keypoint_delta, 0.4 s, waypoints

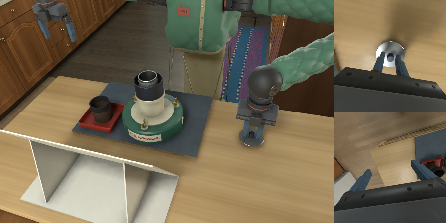R -438 439 916, 0 100 0, 94 0 -34, 110. L 236 638 560, 0 100 0, 94 0 -34, 29. Camera 663, -4 68 73, 100 6 0

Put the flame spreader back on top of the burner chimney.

R500500500 L500496500472501510527500490
